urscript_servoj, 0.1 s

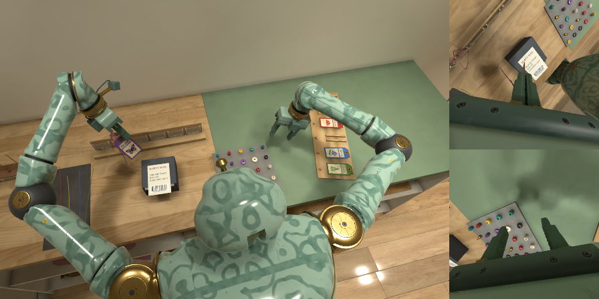R joints 106 64 -88 103 136 -101 87, 510 -292 101, -3 27 -96, -28 -93 -26, 62. L joints 119 44 -85 76 -106 130 -67, 554 238 237, -19 -35 -92, -83 -44 35, 1. Torso joints 203. Base. Camera 20 85 964, 48 -15 -86, -27 -96 2
servoj([1.8557, 1.1132, -1.5405, 1.8010, 2.3779, -1.7698, 1.5112]) # right
rq_move(112) # right
servoj([2.0702, 0.7668, -1.4813, 1.3212, -1.8571, 2.2725, -1.1747]) # left
rq_move(252) # left
set_torso([0.203])
set_base([0.000, 0.000, 0.0000])

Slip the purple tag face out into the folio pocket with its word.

servoj([1.9274, 1.0852, -1.6446, 1.6868, 2.3619, -1.8954, 1.8265]) # right
servoj([2.1742, 0.7306, -1.6490, 1.2138, -1.9690, 2.3091, -1.5459]) # left
rq_move(255) # left
set_base([0.000, 0.000, -0.0003])
